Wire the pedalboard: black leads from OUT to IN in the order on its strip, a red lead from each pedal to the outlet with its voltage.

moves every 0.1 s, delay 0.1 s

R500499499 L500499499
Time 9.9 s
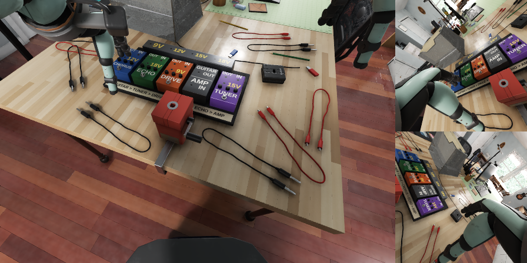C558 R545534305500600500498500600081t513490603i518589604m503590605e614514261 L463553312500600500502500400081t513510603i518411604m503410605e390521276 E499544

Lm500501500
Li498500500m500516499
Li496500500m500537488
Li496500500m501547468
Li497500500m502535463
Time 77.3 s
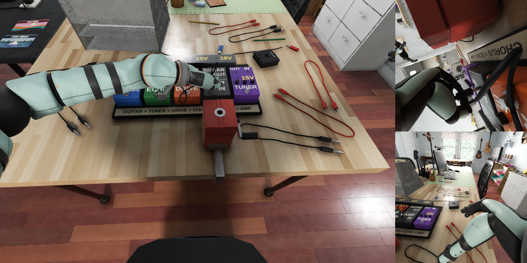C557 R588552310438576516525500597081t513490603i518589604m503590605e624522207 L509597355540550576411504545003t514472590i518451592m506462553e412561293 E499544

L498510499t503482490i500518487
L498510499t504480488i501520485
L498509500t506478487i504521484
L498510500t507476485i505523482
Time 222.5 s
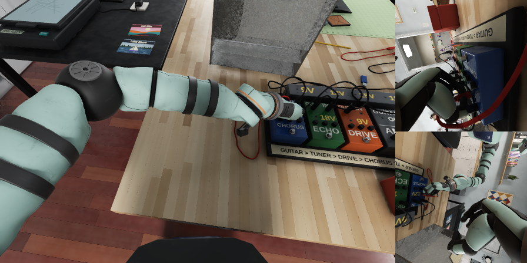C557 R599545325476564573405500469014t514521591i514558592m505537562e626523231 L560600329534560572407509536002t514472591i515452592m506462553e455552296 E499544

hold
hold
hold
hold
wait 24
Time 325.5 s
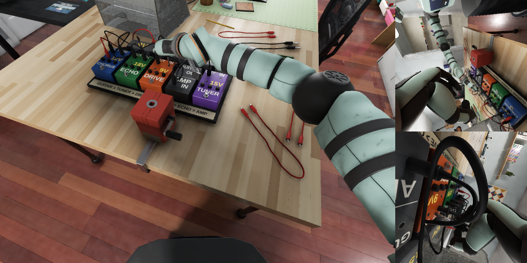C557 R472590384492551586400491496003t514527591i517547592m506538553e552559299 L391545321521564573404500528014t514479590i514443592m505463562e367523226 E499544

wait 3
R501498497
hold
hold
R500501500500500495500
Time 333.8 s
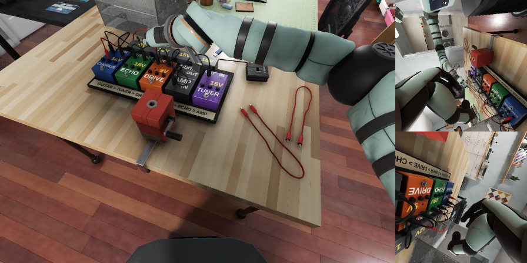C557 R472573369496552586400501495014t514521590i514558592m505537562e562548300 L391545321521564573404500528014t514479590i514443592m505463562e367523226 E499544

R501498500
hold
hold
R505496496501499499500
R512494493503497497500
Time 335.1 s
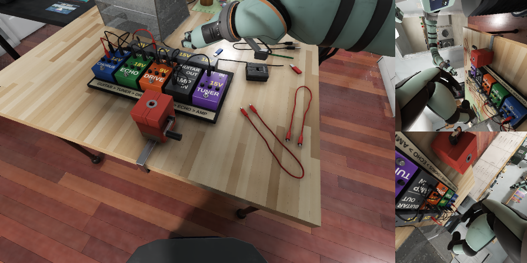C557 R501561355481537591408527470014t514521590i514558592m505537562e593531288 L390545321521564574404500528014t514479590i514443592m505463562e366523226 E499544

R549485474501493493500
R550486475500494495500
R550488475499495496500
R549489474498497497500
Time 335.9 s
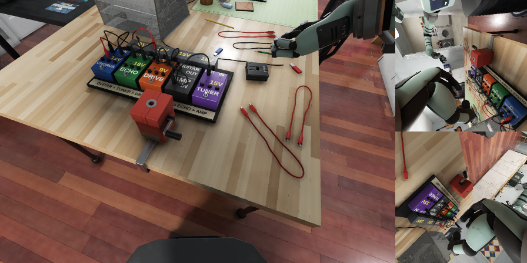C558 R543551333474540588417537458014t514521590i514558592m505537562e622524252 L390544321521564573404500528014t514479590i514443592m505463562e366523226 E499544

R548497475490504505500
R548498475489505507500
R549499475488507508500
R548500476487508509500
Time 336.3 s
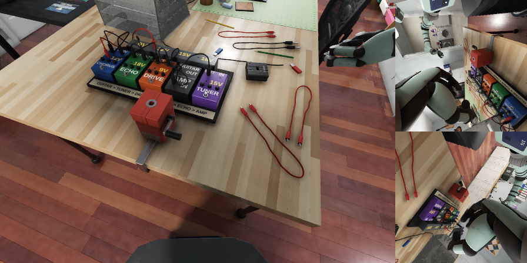C557 R564550322475550583413525458014t514521590i514558592m505537562e626522232 L390544321521564573404500528014t514479590i514443592m505463562e366523226 E499544

R543501479487507509500
R536502483488507509500e500501480
R526502488491506507500
R516500492495503504500
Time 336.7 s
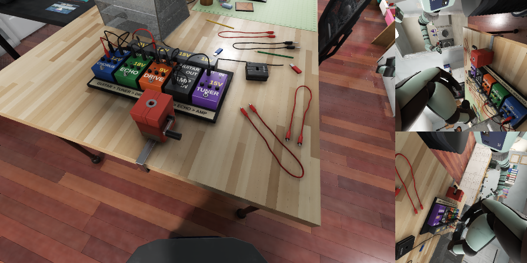C557 R583552312476562575406503467014t514521590i514558592m505537562e626521217 L390545322521564573404500528014t514479590i514443592m505463562e366523227 E499544

R507500495497501501500
R502499498
hold
hold
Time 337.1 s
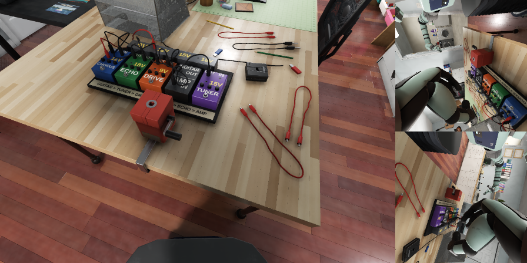C557 R586552311476564573405500468014t514521590i514558592m505537562e626521216 L390545322521564573404500528014t514479590i514443592m505463562e366523227 E499544

hold
hold
R500499499
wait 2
R500499499
B500496500
B500488500
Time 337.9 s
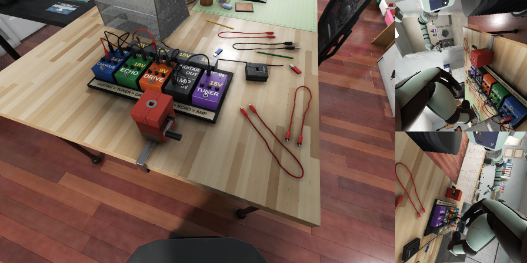C557 R586552311476565572405500468014t514521590i514558592m505537562e626521216 L390545322521564573404500528014t514479590i514443592m505463562e366523227 E499544

B500479500
B500471501
B500464501
B500457500
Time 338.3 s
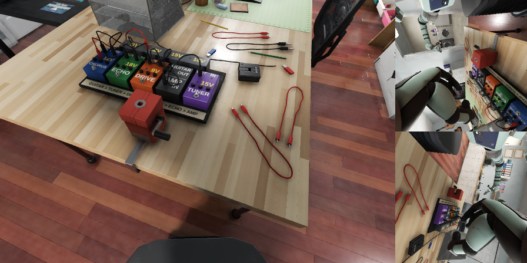C557 R587552311476565572405500468014t514521590i514558592m505537562e625521216 L391545322521564573404500528014t514479590i514443592m505463562e365523227 E499544

B500450500
B500444501
B499440501
B499437501
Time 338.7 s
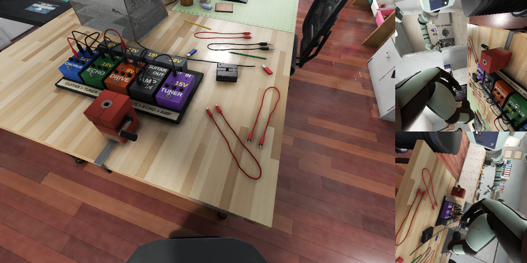C557 R586552311476565572405500468014t514521590i514558592m505537562e626521216 L391545322521564573404500528014t514479590i514443592m505463562e367523226 E499544

B500434501
B500431501
B500431500
B500431500
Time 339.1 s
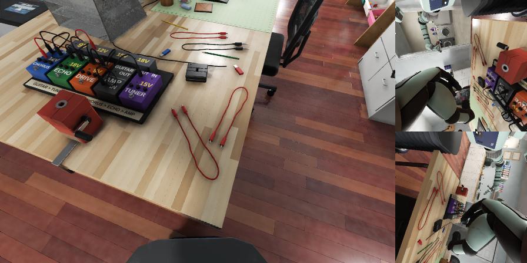C557 R586552311476565572405500468014t514521590i514558592m505537562e622521216 L390545322521564573404500528014t514479590i514443592m505463562e362523227 E499544

B500433501
B500435501
B500439501
B499443501
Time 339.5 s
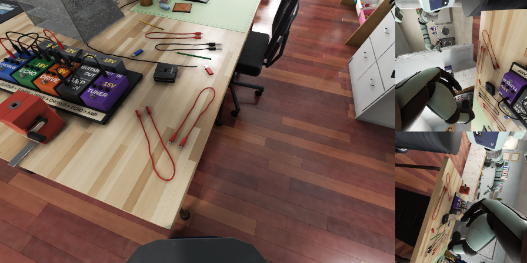C557 R586553311476564572405500468014t514521590i514558592m505537562e622521216 L390545322521564574404500528014t514479590i514443592m505463562e362523227 E499544

B499449500
B500455500
B500462501
B500470501
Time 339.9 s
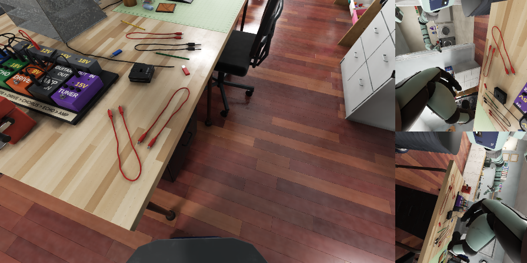C557 R586553311476564573405500468014t514521590i514558592m505537562e623521216 L390545322521564574404500528014t514479590i514443592m505463562e363523227 E499544

B500478500
B500485500
hold
B506497500
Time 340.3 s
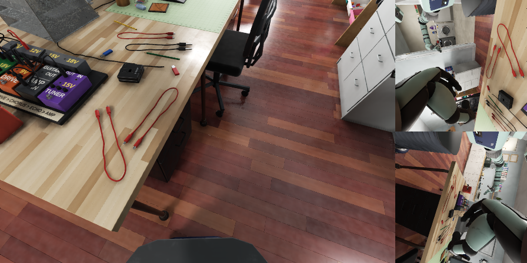C557 R586553311476564572405500468014t514521590i514558592m505537562e625521216 L390545322521564573404500528014t514479590i514443592m505463562e365523227 E499544

B516495500
B528491500
B539487500
B548483500
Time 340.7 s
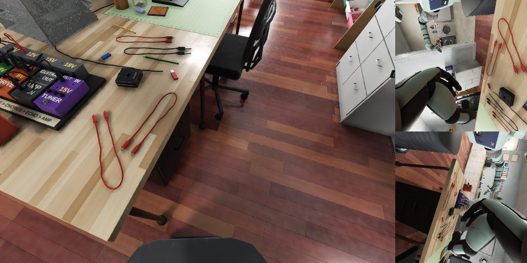C557 R586552311476564573405501468014t514521590i514558592m505537562e627522218 L390545322522564574404500528014t514479590i514443592m505463562e367523229 E499544

B553480499
B557479499
B558480500
B556480500
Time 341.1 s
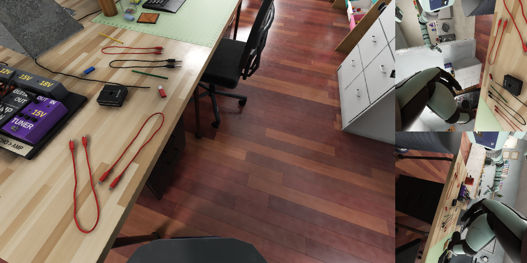C557 R586553311476565572405500468014t514521590i514558592m505537562e625521216 L390545322521564573404500528014t514479590i514443592m505463562e366523227 E499544

B552482500
B545484500
B535487500
B524491500
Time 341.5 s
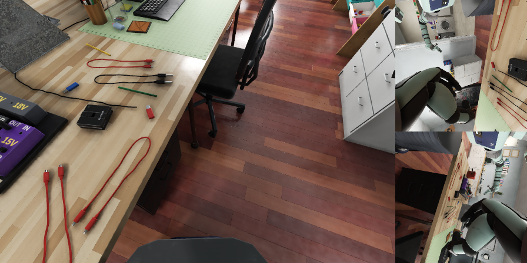C558 R586553310476565572405500468014t514521590i514558592m505537562e625521213 L390545321521565573404500528014t514479590i514443592m505463562e365523223 E499544

B513496500
hold
hold
hold
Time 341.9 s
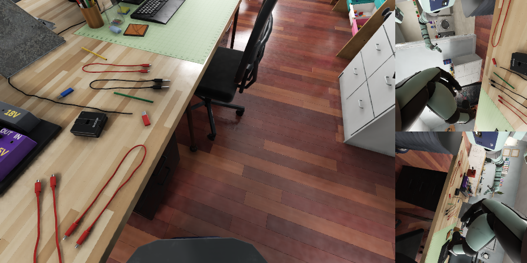C557 R586552310476564573405500468014t514521590i514558592m505537562e625521215 L390545321521564574404500528014t514479590i514443592m505463562e366523225 E499544

hold
hold
hold
hold
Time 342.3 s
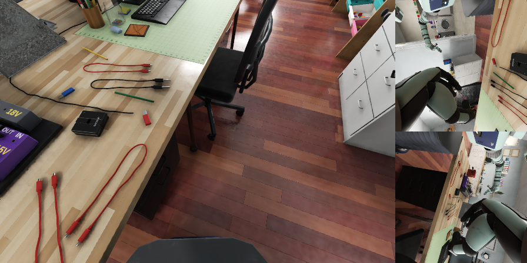C557 R586553311476565572405500468014t514521590i514558592m505537562e626521216 L390545322521565573404500528014t514479590i514443592m505463562e366523227 E499544

hold
hold
hold
E510498
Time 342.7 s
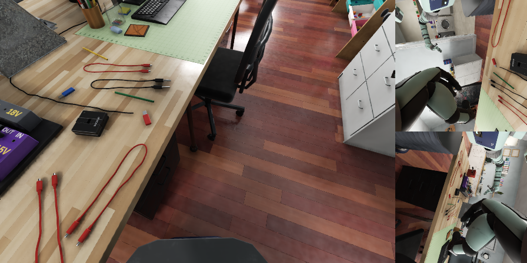C557 R586552311476564573405500468014t514521590i514558592m505537562e626521216 L390545322521564574404500528014t514479590i514443592m505463562e366523227 E499544

E535493
E567487
E590482
E595481
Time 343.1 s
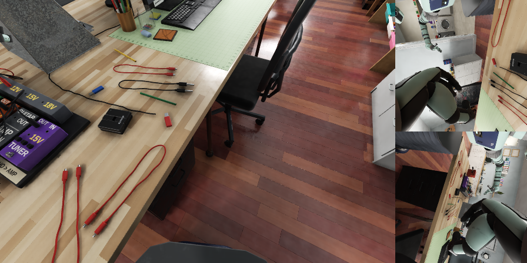C555 R599553294489565576401500485014t514521590i514558592m505537562e622522194 L408546338534564569410500544014t514479590i514443592m505463562e368524248 E509542

E579484
hold
hold
hold
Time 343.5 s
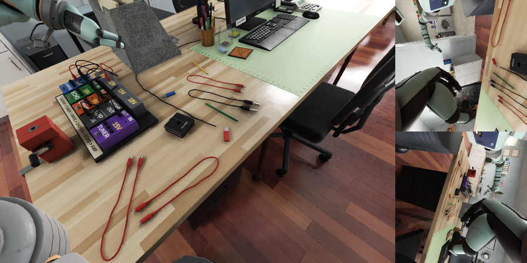C550 R615555258513565575401500516014t514521590i514558592m505537562e606524156 L447547359553564555428500570014t514479590i514443592m505463562e381525286 E527538

hold
hold
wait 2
L501499499502502500500t499504500i499496500
L503499500505504501500t499509501i499490500
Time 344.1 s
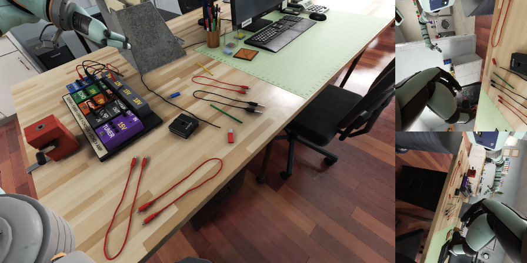C550 R616555257513565575401500517014t514521590i514558592m505537562e605524155 L448547359554564555429500570014t514479590i514443592m505463562e382525287 E528538

L506499501508507502500t499513503i499485503
L509500501512511502500t499514507i499486507
L512501501516515502500
L514501502518517503500
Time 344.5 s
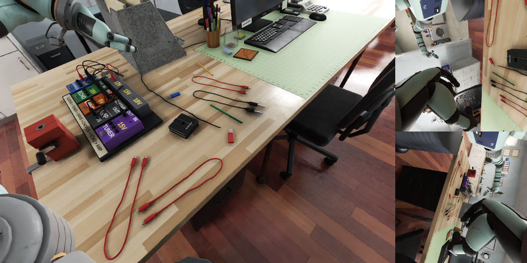C550 R616555257513565575401500517014t514521590i514558592m505537562e605524155 L451548360559559556437489577033t513491594i513428595m505463562e383526289 E528538

L515502503519517504500t500503502i500499501
L514503503519517504500
L514503503519517503500
L515503503520517503500
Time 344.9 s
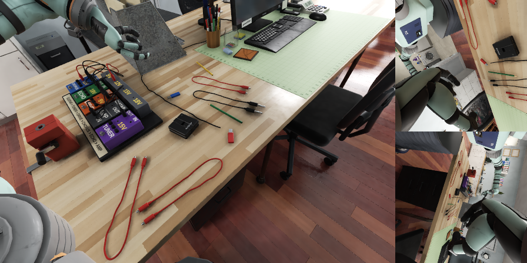C550 R616555257513565575401500517014t514521590i514558592m505537562e605524155 L458549362570546554460463584041t513497598i513424599m505463562e386526294 E528538

L515504503520518504500
L515505503519518504500
L514505503519517503500
L514505504519517503500
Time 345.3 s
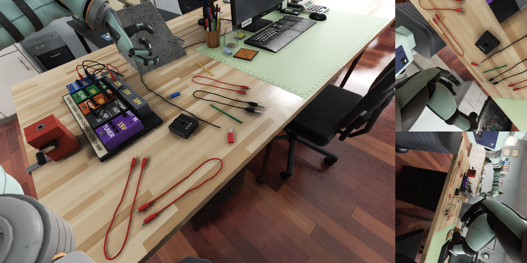C550 R615555257513565575401500517014t514521590i514558592m505537562e605524155 L465551363582536545485438577041t513498598i513424599m505463562e390528299 E528538

L514506504519517504500
L515507504519517504500
L515507504519517503500
L515507504519517503500
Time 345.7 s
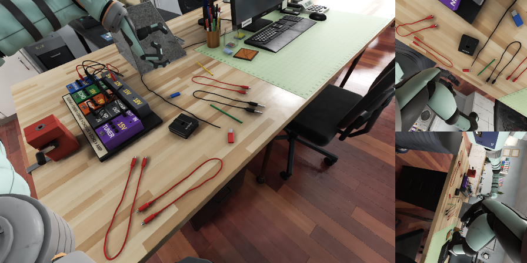C550 R615555257513565575401500517014t514521590i514558592m505537562e605524155 L473555365592528528510416553041t513498598i513424599m505463562e395529305 E528538

L515508504520518503500
L515508504520518503500e511500509
L515509504519517504500
L515509504519517504500
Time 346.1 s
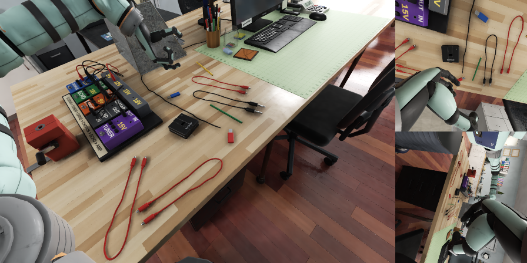C550 R615555257513565575401500517014t514521590i514558592m505537562e605524155 L480559367596527510524405521041t513498598i513424599m505463562e399530308 E528538

L515510504519517503500
L515510504519517503500
L515511504520517503500
L516511504520517503500
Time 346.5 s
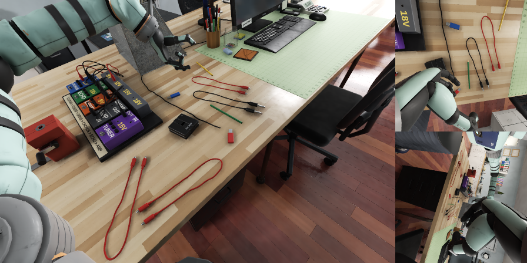C550 R615555257513565575401500517014t514521590i514558592m505537562e605524155 L486564368595531495530405490041t513498598i513424599m505463562e403532311 E528538

L516511503519517504500
L516512503519517504500
L516513504519517503500
L514512504518516503500
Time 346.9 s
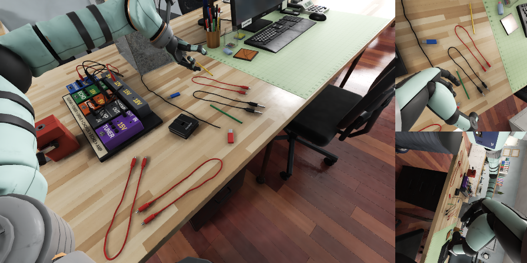C550 R615555257513565575401500517014t514521590i514558592m505537562e605524155 L494570370590540480527415454041t513498598i513424599m505463562e407534315 E528538

L508506501511510502500
L502501499
hold
hold
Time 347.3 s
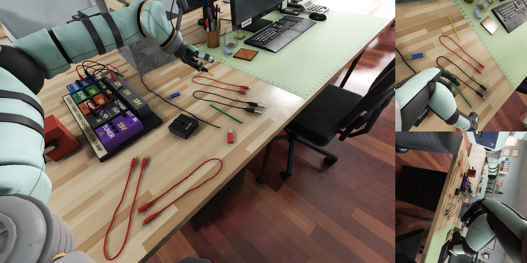C550 R615555257513565575401500517014t514521590i514558592m505537562e605524154 L498574371585546474521425437041t513498598i513424599m505463562e409536316 E528538

hold
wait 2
L499498500
hold
hold
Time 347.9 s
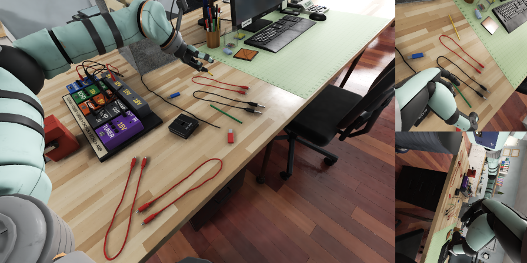C550 R615555257513565575401500517014t514521590i514558592m505537562e605524155 L498574371585546474521425437041t513498598i513424599m505463562e410536316 E528538

L506506501509508501500
L513513503517515503500
L516515504519517504500
L517515503519518503500
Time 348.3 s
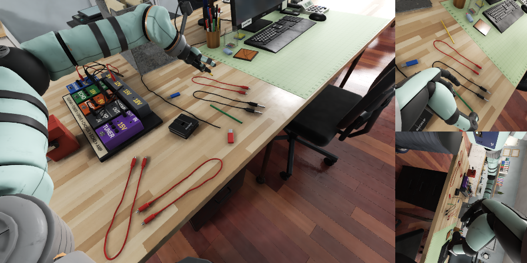C550 R615555257513564575401500517014t514521590i514558592m505537562e605524155 L501577372581551470515434426041t513498598i513424599m505463562e412538318 E528538

L517516503520518503500
L516516503520517503500
L516516502519517503500
L516517502519517503500
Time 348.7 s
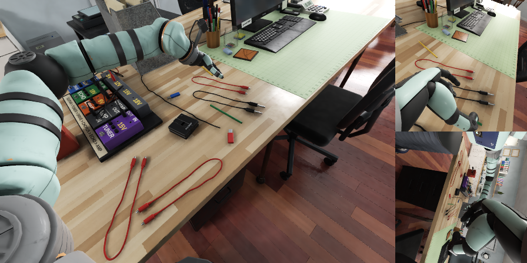C550 R615555257513565575401500517014t514521590i514558592m505537562e605524154 L509586373567566467491463408041t513498598i513424599m505463562e418544321 E528538

L516518502519517503500
L515519502519517503500
L513521502517514503500
L511522501514511502500
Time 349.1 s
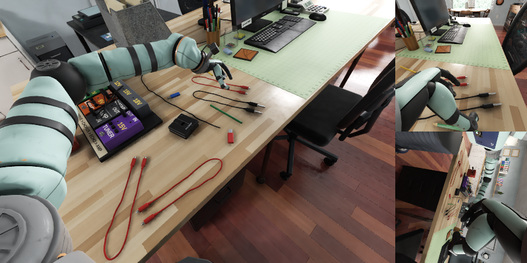C550 R615555257513565575401500517014t514521590i514558592m505537562e605524154 L516595375555578472467489406041t513498598i513424599m505463562e423550323 E528538

L507521500509508501500
L504518500505505501500
L501513500503502501500
L500508499501501500500
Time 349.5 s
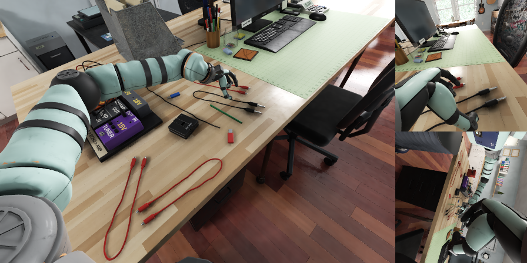C550 R615555256513565575401500517014t514521590i514558592m505537562e605524154 L518604375551583475458499409041t513498598i513424599m505463562e426554323 E528538

L499503499
hold
hold
L502501496500501500500
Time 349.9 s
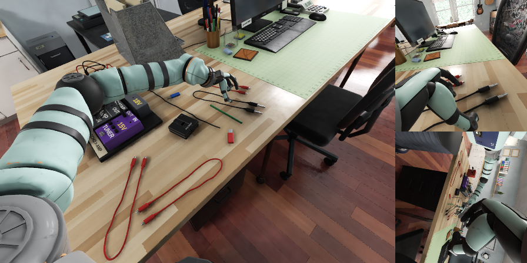C550 R615555256513564575401500517014t514521590i514558592m505537562e605524154 L519607375550583476457500410041t513498598i513424599m505463562e427556323 E528538

L506503493500502500500
L511507490500504500500
L515511486500506500500
L517513484500506500500
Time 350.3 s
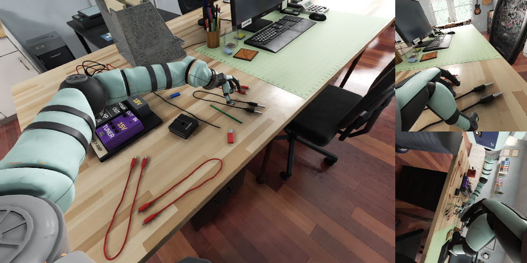C550 R615555257513564575401500517014t514521590i514558592m505537562e605524155 L522609373549583474454500411041t513498598i513424599m505463562e428557324 E528538

L517513484500506499500
L512513488500505499500
L507513492500503500500
L504512495e508505500
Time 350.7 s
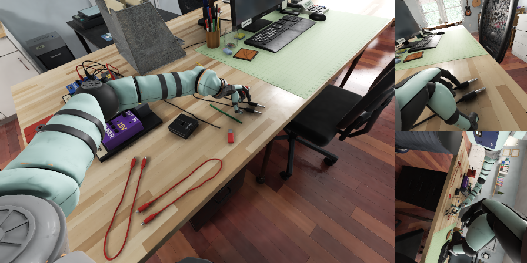C550 R615555257513565575401500517014t514521590i514558592m505537562e605524154 L529616366547583469445500416041t513498598i513424599m505463562e434563324 E528538

L501510497
L500506498
L500504498t500498497i500502497
L499502497t500494500i501505500
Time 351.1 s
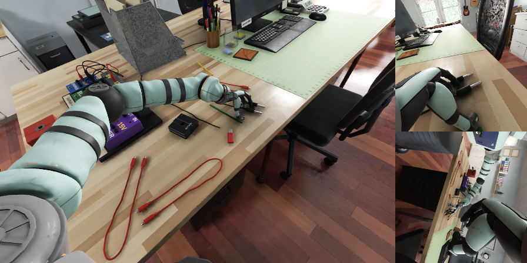C550 R615555256513565575401500517014t514521590i514558592m505537562e605524154 L530620366547583469445500416041t513498598i513424599m505463562e435564324 E528538

L498501495t500498498i500502498
L497501495t500497499i500502500
L498502495t500493500i501507499m500500498
L499502496t500487499i501514497m500500497
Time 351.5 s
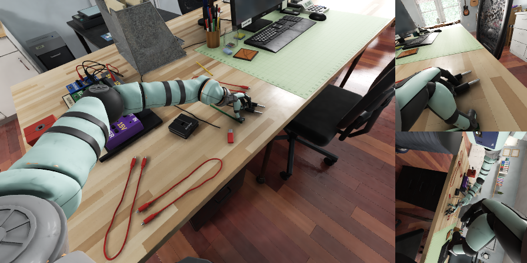C550 R615555256513564575401500517014t514521590i514558592m505537562e605524155 L530622364547583469445500416035t514493596i513427597m505463562e434564324 E528538

L500503497t501482497i502519495
L502503499m500500497
Lt500487491i502510492m500500497
L500500502t498508496i499491499m500500504
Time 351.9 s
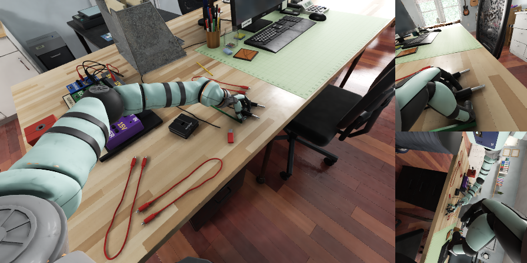C550 R615555257513564575401500517014t514521590i514558592m505537562e605524155 L530623364547583469445500416011t516478594i515445593m505463559e435565324 E528538

L499499503t498509497i498492500
L500499502i498492502m500500502
L501499501t500502501i500501501m500500502
L501499502t500497501
